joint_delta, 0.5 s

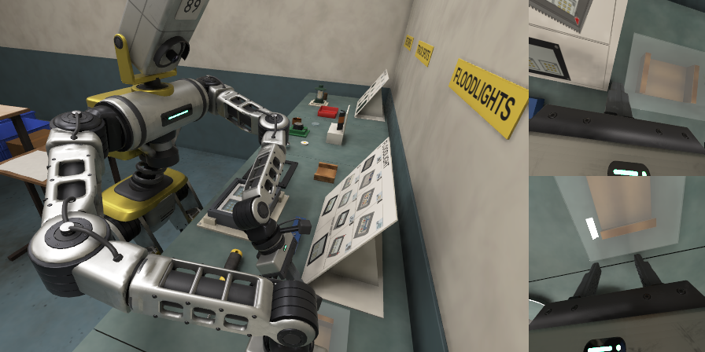R joints 78 42 -86 61 -96 82 -76, 555 -333 37, 0 0 -100, 100 9 0, 60. L joints 82 -14 -105 64 -128 75 95, 517 -128 40, 57 5 -82, 9 -100 0, 0. Torso joints 380. Base. Camera 601 -545 566, -34 79 -50, 91 42 4

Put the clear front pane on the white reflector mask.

R499493499510498500517500 L494478500468499496495501 B500500500
